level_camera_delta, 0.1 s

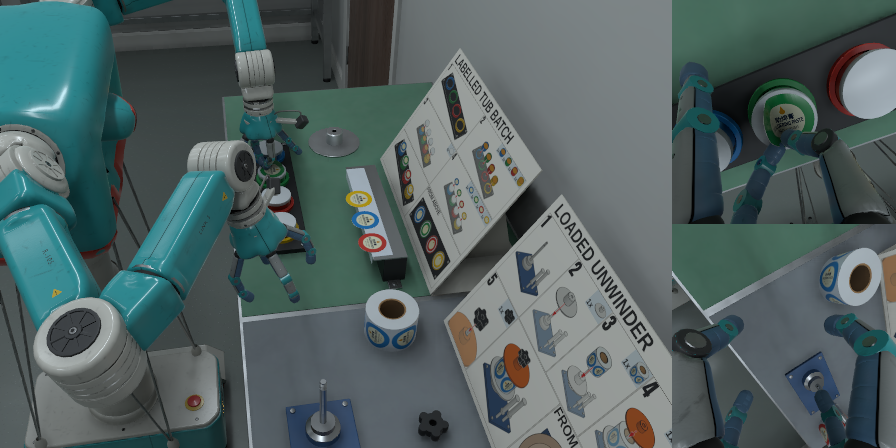R -75 726 712, 31 95 -1, 45 -16 -88, 93, tips 0 -53 123, 53 0 123, 0 53 123, -53 0 123. L -138 833 1147, 4 100 -7, 55 -8 -83, 0, tips 0 6 122, 83 0 119, 0 -8 122, -83 0 119. Base. Camera 883, 1 66 75, 100 -2 0

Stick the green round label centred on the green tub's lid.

R500500500500500500501t500500500i500500500m500500500r500500500 L500500499514501509501t500499499i500500500m500500500r499500500 B500500500
